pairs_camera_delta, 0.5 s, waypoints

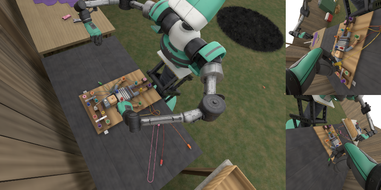R -315 -353 941, -23 60 77, 83 54 -17, 11, tips 22 31 124, 21 63 126, 5 50 120, -9 33 67, -20 34 60. L -114 101 764, -47 41 78, 1 89 -46, 1, tips 22 -36 125, 22 -60 126, 5 -45 116, -9 -33 67, -20 -34 60. Base. Camera 928, 12 -46 -88

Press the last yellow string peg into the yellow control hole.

R: position x=+0 y=+0 z=+1 grip=+1 thumb thumb_x=+0 thumb_y=+0 thumb_z=+0 index index_x=+0 index_y=+0 index_z=+0 middle middle_x=+0 middle_y=+0 middle_z=+0 ring ring_x=+0 ring_y=+0 ring_z=+0 little little_x=+1 little_y=+0 little_z=+0 | L: position x=-120 y=-15 z=+75 rotation rx=-1.1 ry=-24.2 rz=-6.4 grip=-1 thumb thumb_x=+1 thumb_y=-7 thumb_z=-2 index index_x=+0 index_y=+6 index_z=-2 middle middle_x=+0 middle_y=+0 middle_z=+0 ring ring_x=+0 ring_y=+0 ring_z=+1 little little_x=+1 little_y=+0 little_z=+0 | base forward=+0 left=+0 turn_left=+0.0
